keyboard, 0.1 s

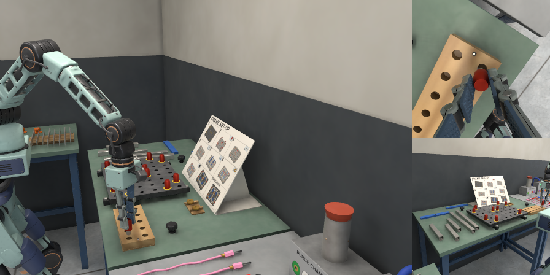R -243 565 999, 1 100 0, -42 0 -91, 23. Base. Camera 1454, 0 29 96, 100 1 0

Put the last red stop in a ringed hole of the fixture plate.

> a3 r14 w14 x23
